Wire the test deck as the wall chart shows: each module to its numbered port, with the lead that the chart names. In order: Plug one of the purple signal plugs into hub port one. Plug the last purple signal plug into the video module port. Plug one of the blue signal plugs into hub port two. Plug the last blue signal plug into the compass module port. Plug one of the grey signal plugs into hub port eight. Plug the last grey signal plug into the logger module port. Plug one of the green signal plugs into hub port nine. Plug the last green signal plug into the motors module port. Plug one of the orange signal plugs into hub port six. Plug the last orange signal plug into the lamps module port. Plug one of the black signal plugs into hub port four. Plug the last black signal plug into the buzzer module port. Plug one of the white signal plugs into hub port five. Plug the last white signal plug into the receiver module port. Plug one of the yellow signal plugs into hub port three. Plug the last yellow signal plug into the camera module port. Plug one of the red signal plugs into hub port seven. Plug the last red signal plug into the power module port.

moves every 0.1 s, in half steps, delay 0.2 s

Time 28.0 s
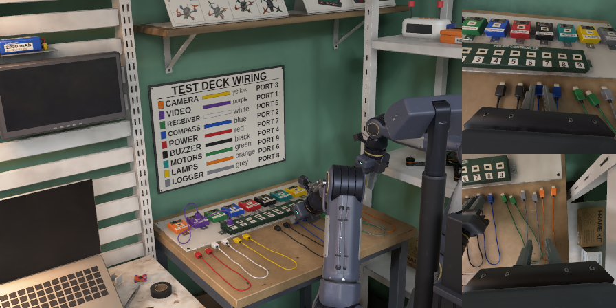C519 R604677668489598517585500553027e663626600 L545704671464568563587500550015e565629564

hold
L499488497
L499474497500502500500
L499454497494512508500
L498438496487524523500
L492428497475542541500
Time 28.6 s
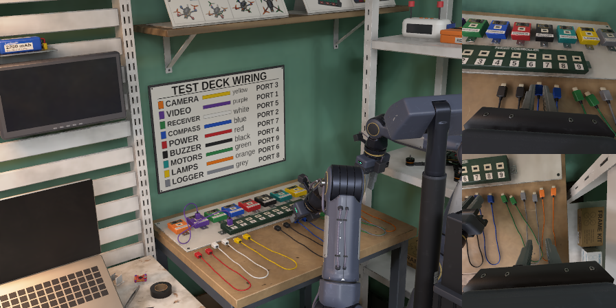C519 R604677668489598517585500553027e663626600 L544701671464568564587501549015e562628562

L485426494468560555500
L465436491463568562500
L450448485462570564500
L436462484459572564500
L430476482459572564500
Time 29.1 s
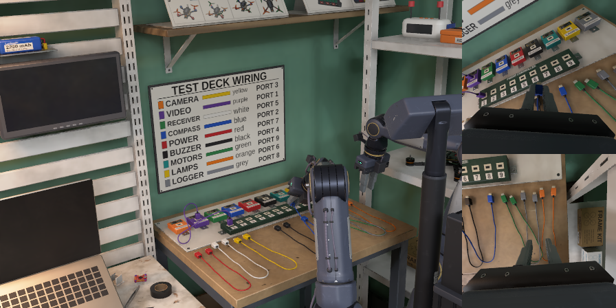C519 R604677668489598517585500553027e663626600 L540685670464569562589546501015e549626557

L426486481461572565500
L423492482461574565500
L424496480460574562500
L426498481460574562500
L424500480459576564500
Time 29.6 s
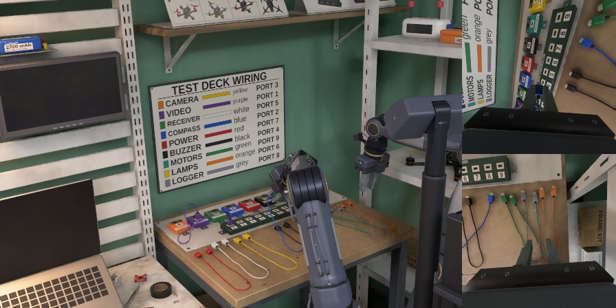C519 R604677668489598517585500553027e663626600 L522680666464571561532571437015e537627553

L426504481460574562500
L426512481460574562500
L434520484461574561500
L454530500462572559500
L473534515466566554500
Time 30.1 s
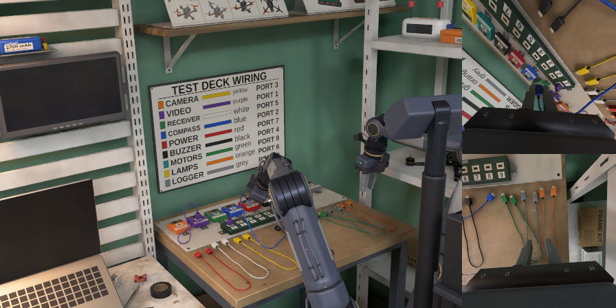C519 R604677668489598517585500553027e663626600 L503682662464572559451539422015e527629549

L487528520475546536500
L491516513488524518500
L496506507496510507500
hold
hold
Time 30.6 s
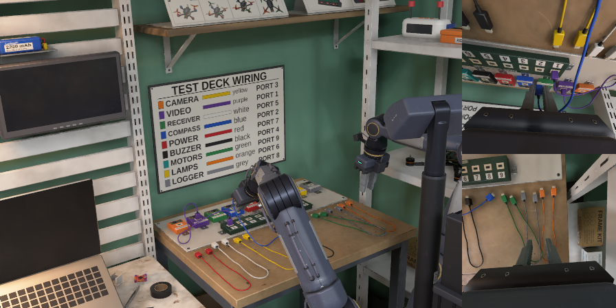C519 R604677668489598517585500553027e663626600 L497689665464573558416501446015e523632554

hold
hold
hold
L501496498
hold
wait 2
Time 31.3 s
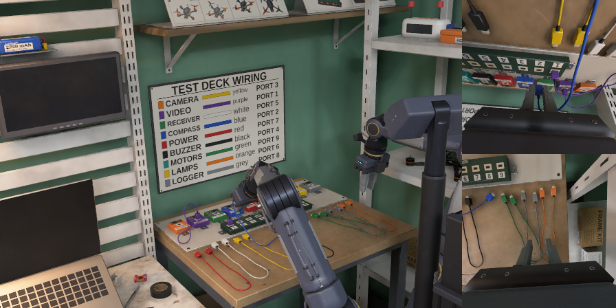C519 R604677668489598517585500553027e663626600 L497688665464573558416501446015e523632554

L506514499499500502500
L508528498497500501500
L506534499
L502530497
L499524497
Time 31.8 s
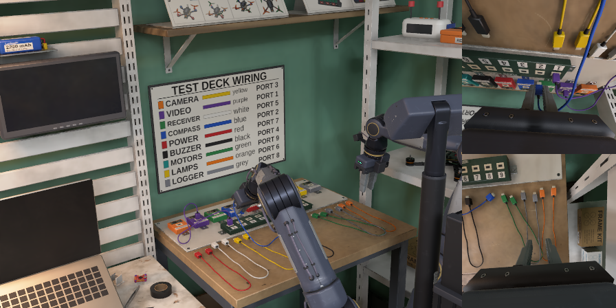C519 R604677668489598517585500553027e663626600 L498692665464574557415500447015e523632555

L501516498
L501516498
L501518498
L501524498
L501530498
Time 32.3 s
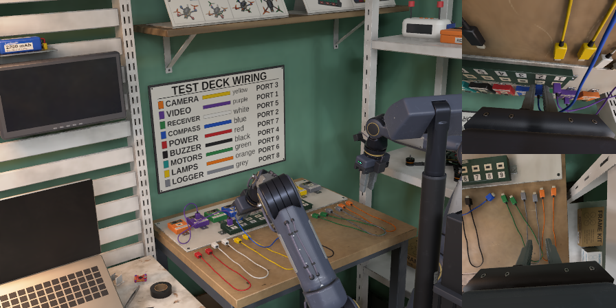C519 R604677667489598517585500553027e663626600 L498696665463573558416500446015e523632556

L501532498
L500526500
L501524498
hold
hold
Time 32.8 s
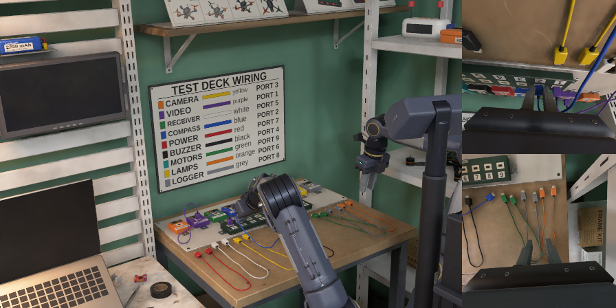C519 R604677667489598517585500553027e663626600 L498698665463572558416500446015e523632556

L501512498
L501504498495502497511
L501502498
L501502498497500498500
hold
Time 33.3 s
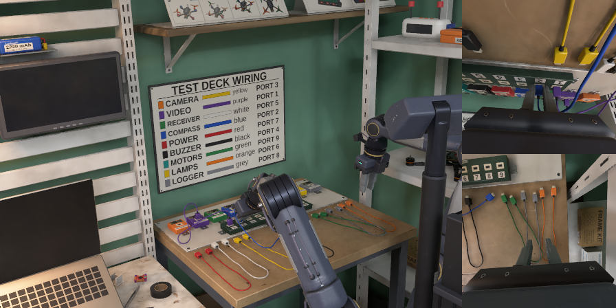C519 R604677668489598517585500553027e663626600 L498698665464573558415500447015e523633556

L502496497
L507486490
L511470481
L515442474504494493500
L521416473512486482500
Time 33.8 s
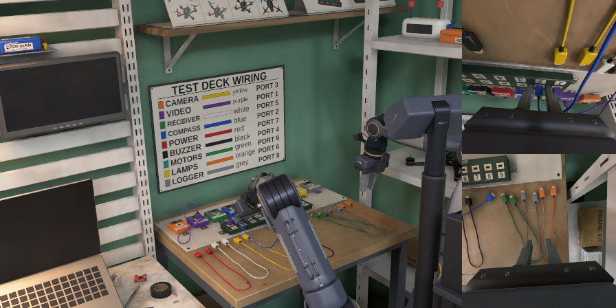C519 R604677668489598517585500553027e663626600 L499697664464574557415500447026e523632554

L532402481524470458500
L546406492533456438500
L572430508535448423500
L596458519532448418500
L609480525525446413500
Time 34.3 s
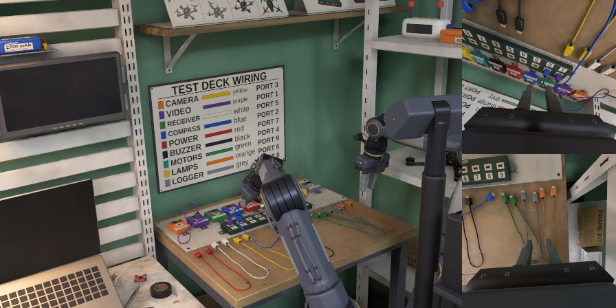C519 R604677668489598517585500553027e663626600 L507676660474573563437537432026e525628545

L614490528520446410500
L611502529513448410500
L609512528506448410500
L603528526499448408500
L591546523493448406500
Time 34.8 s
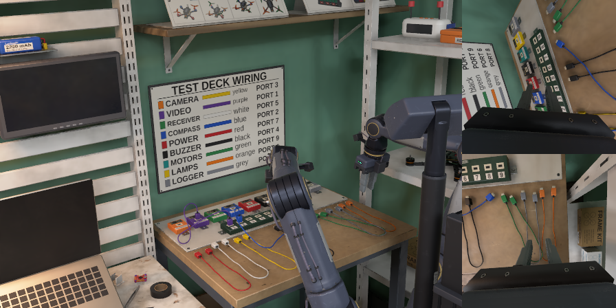C519 R604677668489598517585500553027e663626600 L534673667499571570517569430026e529628549

L556568514485450408500
L525576505478452411500e483516529
L503562499480460426500
L498538499483472447500
L499518497490486472500
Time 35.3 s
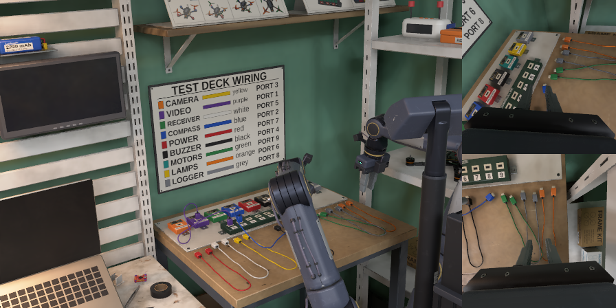C519 R604677668489598517585500553027e663626600 L550688672525569568584519450026e528630556

hold
hold
L499498497500500500500
hold
L500502500
